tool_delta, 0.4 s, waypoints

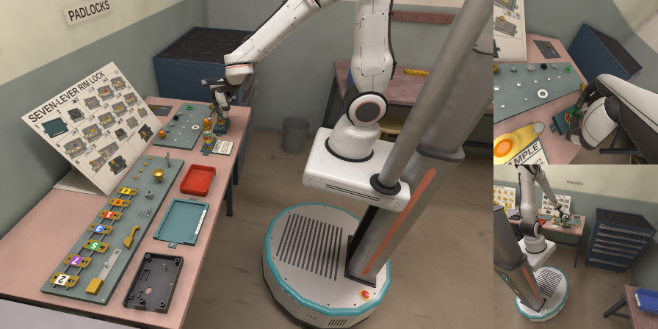R -90 554 951, -1 100 0, -40 0 92, 10, tips 24 45 154, 25 89 156, 9 62 94, -14 58 84, -30 58 75. Base. Camera 1443, 2 65 76, 100 -3 0

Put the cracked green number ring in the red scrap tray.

R500500472500500500496t501502499i500498499m500501499r499501499l500500500
